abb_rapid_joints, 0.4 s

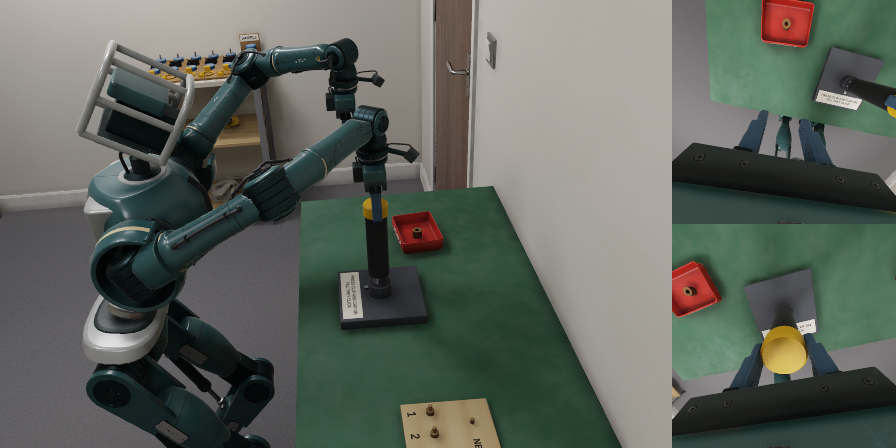R joints 118 2 -106 58 -59 93 -127, 522 8 258, 1 0 -100, 0 -100 0, 55. L joints 134 39 -112 82 -58 103 -140, 470 237 333, 0 0 -100, 1 -100 0, 44. Torso joints 322. Base. Camera 463 -1280 1015, -2 85 -52, 100 -2 -8
T_ROB_R: MoveAbsJ [118.4,2.0,-106.2,58.3,-59.0,92.8,-127.0], vmax, fine, tool0;
T_ROB_R: g_MoveTo 55.3;
T_ROB_L: MoveAbsJ [133.9,39.1,-111.7,82.0,-58.2,102.6,-139.8], vmax, fine, tool0;
T_ROB_L: g_MoveTo 43.9;
Set_torso [321.6];
Set_base [0.0,0.0,0.0];

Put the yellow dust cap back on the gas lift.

T_ROB_R: MoveAbsJ [118.5,1.6,-106.0,57.4,-58.6,93.9,-127.5], vmax, fine, tool0;
T_ROB_R: g_MoveTo 78.3;
T_ROB_L: MoveAbsJ [134.0,39.2,-111.7,82.0,-58.1,102.6,-139.8], vmax, fine, tool0;
Set_base [-0.2,0.1,0.0];
